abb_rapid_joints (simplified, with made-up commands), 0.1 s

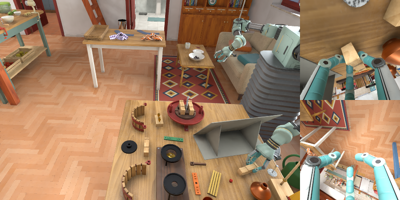R joints 89 42 -107 133 90 -124 71, 472 -247 216, 50 -33 -80, 44 89 -9, 40, tips 0 -34 146, 20 11 147, -23 14 146. L joints 23 86 -72 76 58 -15 -25, 351 730 35, 46 30 -84, -55 84 0, 23, tips 0 31 153, 12 -8 146, -12 -8 146. Torso joints 422. Base. Camera 824 1429 940, 12 -78 -61, -98 -18 3
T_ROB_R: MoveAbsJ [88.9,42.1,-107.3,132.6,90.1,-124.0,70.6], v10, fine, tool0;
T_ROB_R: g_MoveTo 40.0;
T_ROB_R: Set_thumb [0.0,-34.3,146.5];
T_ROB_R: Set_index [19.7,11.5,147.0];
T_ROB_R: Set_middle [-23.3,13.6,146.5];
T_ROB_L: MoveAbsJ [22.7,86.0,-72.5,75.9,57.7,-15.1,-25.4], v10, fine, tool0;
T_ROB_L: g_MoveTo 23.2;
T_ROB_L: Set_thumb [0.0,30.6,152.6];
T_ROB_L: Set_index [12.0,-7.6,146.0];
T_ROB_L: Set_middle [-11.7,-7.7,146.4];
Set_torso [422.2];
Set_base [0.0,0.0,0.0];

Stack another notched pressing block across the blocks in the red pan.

T_ROB_R: MoveAbsJ [89.0,42.1,-107.3,132.6,90.1,-124.0,70.7], v10, fine, tool0;
T_ROB_R: g_MoveTo 40.2;
T_ROB_R: Set_thumb [0.0,-35.0,147.0];
T_ROB_R: Set_index [19.1,11.6,146.9];
T_ROB_R: Set_middle [-23.2,13.4,146.5];
T_ROB_L: MoveAbsJ [24.7,88.3,-73.7,78.3,60.6,-16.1,-27.3], v100, fine, tool0;
T_ROB_L: g_MoveTo 8.6;
T_ROB_L: Set_thumb [0.0,13.9,148.2];
T_ROB_L: Set_index [9.2,3.7,142.1];
T_ROB_L: Set_middle [-6.9,4.5,141.5];
Set_base [0.1,0.0,0.0];
